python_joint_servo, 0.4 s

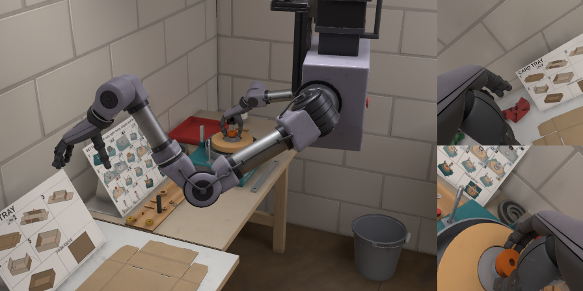R joints -11 57 89 50 -43 11, 439 -604 172, -1 -1 -100, 99 -14 -1, 44, tips 15 17 125, 23 76 125, 5 76 125, -11 40 65, -27 38 59. L joints 54 27 96 28 -112 3, 593 424 527, 0 0 -100, -100 0 0, 96, tips 15 12 123, 26 -105 124, 5 -106 125, -16 -106 122, -40 -102 103. Torso joints 663. Base. Camera -54 1637 1202, 22 -88 -43, -97 -23 -1
right.servo_j([-0.186, 0.994, 1.559, 0.870, -0.748, 0.191])
right.gripper.move(0.044)
right.move_thumb(0.015, 0.017, 0.125)
right.move_index(0.023, 0.076, 0.125)
right.move_middle(0.005, 0.076, 0.125)
right.move_ring(-0.011, 0.040, 0.065)
right.move_little(-0.027, 0.038, 0.059)
left.servo_j([0.936, 0.472, 1.683, 0.491, -1.961, 0.055])
left.gripper.move(0.096)
left.move_thumb(0.015, 0.012, 0.123)
left.move_index(0.026, -0.105, 0.124)
left.move_middle(0.005, -0.106, 0.125)
left.move_ring(-0.016, -0.106, 0.122)
left.move_little(-0.040, -0.102, 0.103)
torso.move(0.663)
base.move(0.000, 0.000, 0.000)

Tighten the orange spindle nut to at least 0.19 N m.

right.servo_j([0.084, 1.002, 1.251, 1.516, -1.061, -0.962])
right.move_index(0.023, 0.075, 0.125)
right.move_middle(0.005, 0.077, 0.125)
right.move_ring(-0.011, 0.040, 0.066)
left.servo_j([0.937, 0.471, 1.681, 0.489, -1.960, 0.054])
